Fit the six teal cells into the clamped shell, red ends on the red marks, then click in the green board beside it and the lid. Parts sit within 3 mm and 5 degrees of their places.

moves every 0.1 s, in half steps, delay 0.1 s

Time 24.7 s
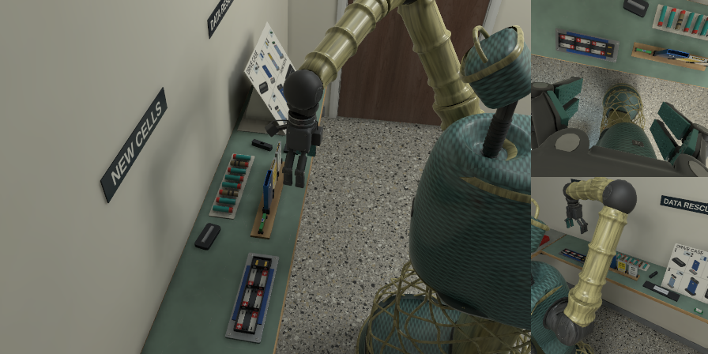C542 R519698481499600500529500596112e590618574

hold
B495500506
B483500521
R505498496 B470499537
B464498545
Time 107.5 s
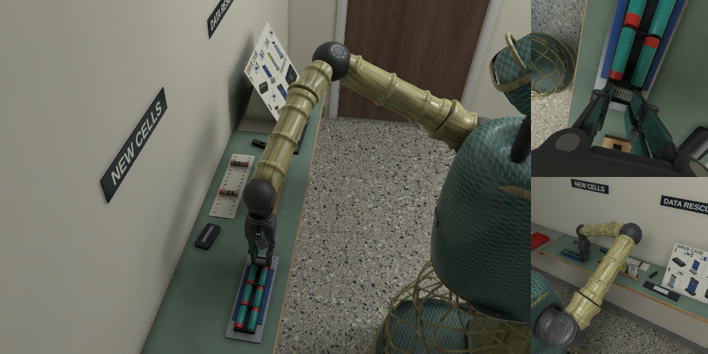C542 R492772473500600499402500519029e545675574

hold
hold
hold
hold
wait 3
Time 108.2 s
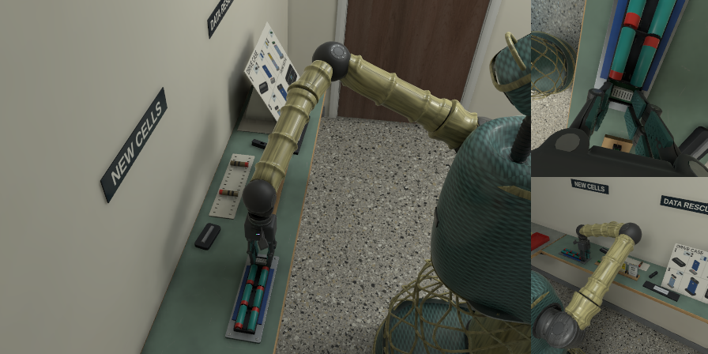C542 R492772473500600499402500519035e545675574

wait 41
R501498502
R501494502
R501488502
R499476503e504494505
R500458504
R502436514
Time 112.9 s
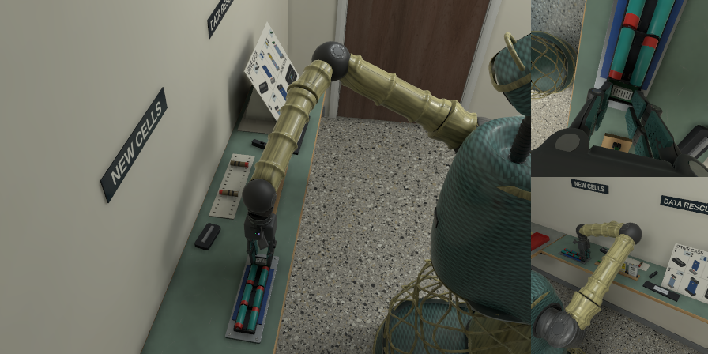C542 R492770473500600500402500519036e545675574

R504438529500500500528
R507456558e528482556
R511476585e532494575
R511490601e536498583
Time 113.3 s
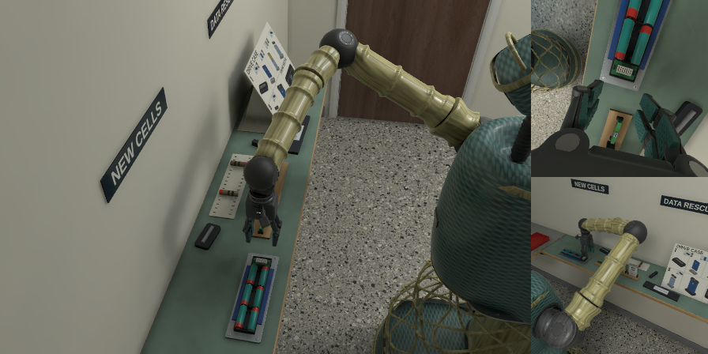C542 R494758486499600500402499519064e552669586

R511496601e538500584
R513498600502502499500e541502580
R512502602e542504577
R511500601e544506577
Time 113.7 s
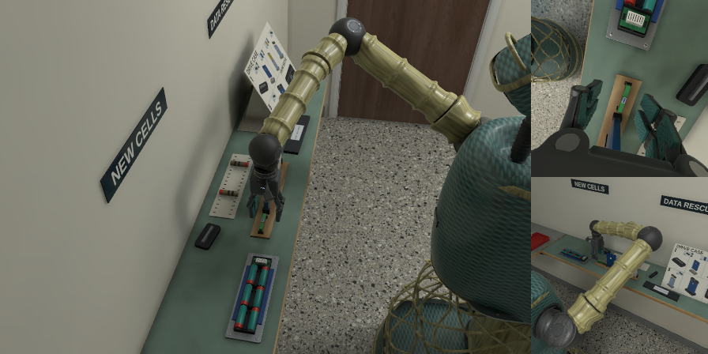C542 R496757506499600500402499519064e559669600

R512498598499502498500e547508573
R515500599e550508571
R515500601e552512571
R515498601e555512567
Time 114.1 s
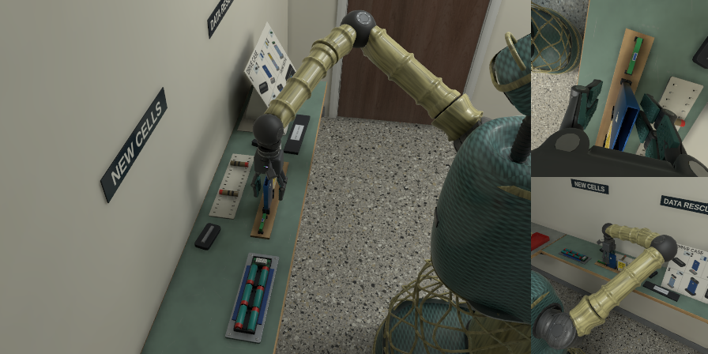C542 R498758528500600499402500520064e569671617

R517500600502502499500e556514565
R519500599e558514564
R521500598e561516560
R523500597e562520559
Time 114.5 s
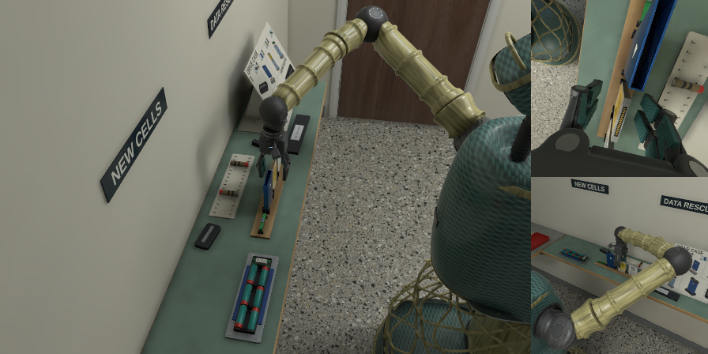C542 R502758551500600499402500521064e582674633

R522498596502502499500e563522557
R523498597e564520552
R527500598e567522551
R529500597e569526550
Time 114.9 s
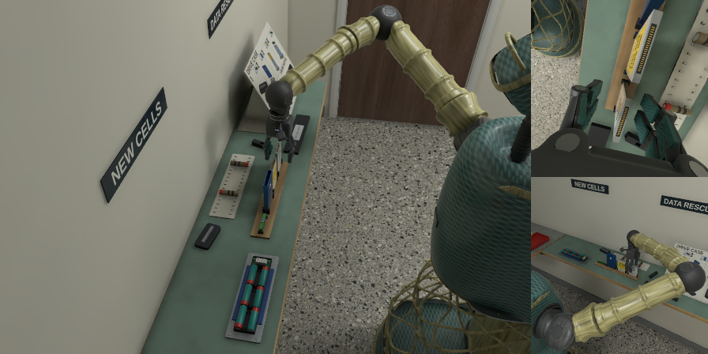C542 R507758573500600500402500522064e597679646

R528500595e570528547
R528498595502502499500e568528542
R531498596e569530539
R531498596e569530536
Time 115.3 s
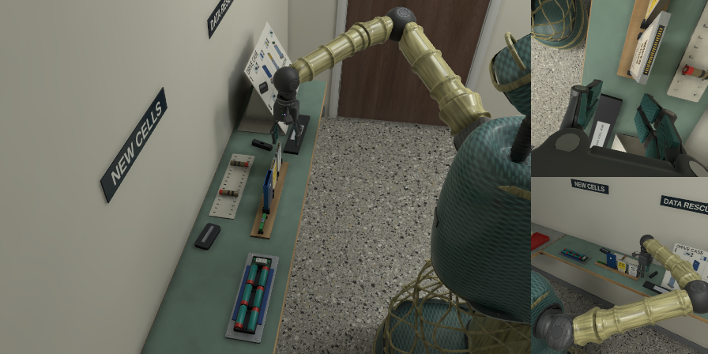C542 R514758594500600500403500523064e612685657

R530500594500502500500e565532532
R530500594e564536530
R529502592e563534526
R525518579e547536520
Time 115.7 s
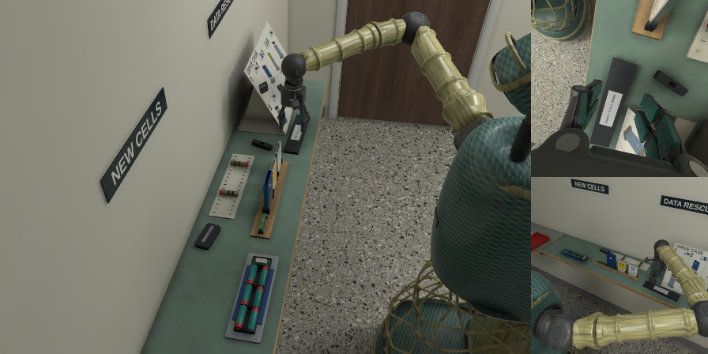C542 R521758618500600499403500524064e631695666

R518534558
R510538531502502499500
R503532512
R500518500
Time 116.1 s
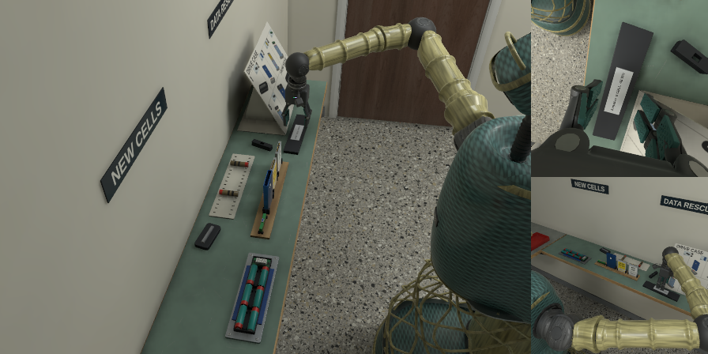C542 R523765627500600499403500524064e636700668

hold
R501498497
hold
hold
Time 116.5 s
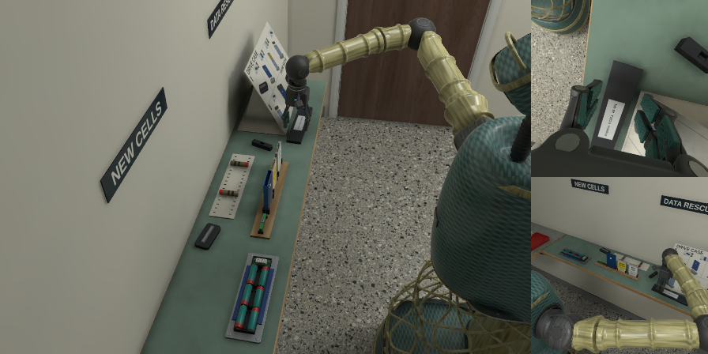C542 R524766627500600500403500525064e636700668

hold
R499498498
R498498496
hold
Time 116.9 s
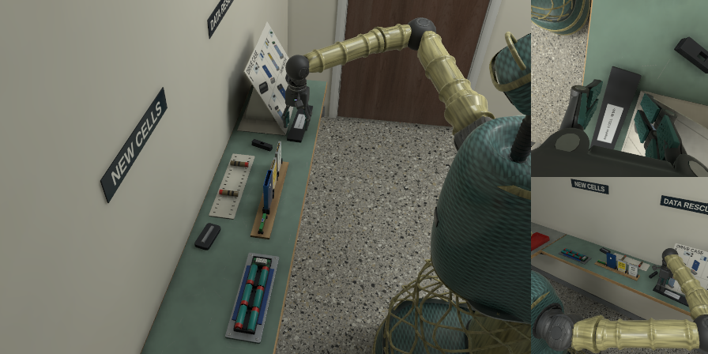C542 R523766627500600500403500525064e636700668

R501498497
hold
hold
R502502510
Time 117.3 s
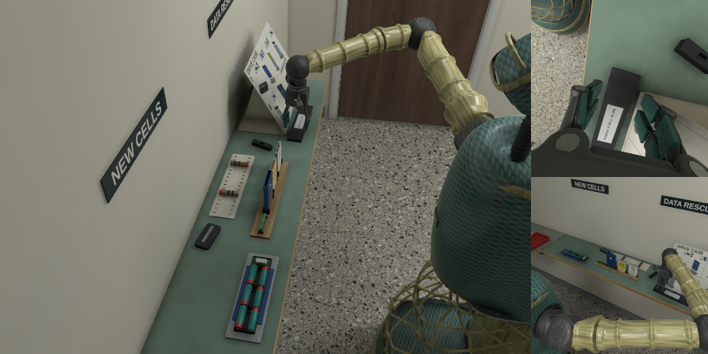C542 R523766627500600500403500525064e636700668

R505504524
R509508540
R512510550
R511510552
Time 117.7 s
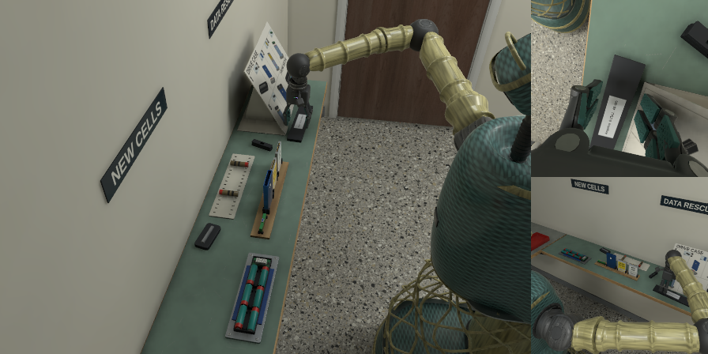C542 R525768633500600499403500525064e638702669

R510510550
R508508542
R507506530
R504502514
